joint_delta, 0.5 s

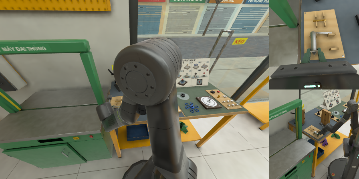R joints -106 29 115 -67 29 -69, 53 481 45, 34 46 -82, 81 -59 0, 24. Torso joints 390. Base. Head 47 38. Camera -112 65 589, 54 58 -61, 73 -68 0

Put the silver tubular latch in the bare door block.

R496451492591528400476
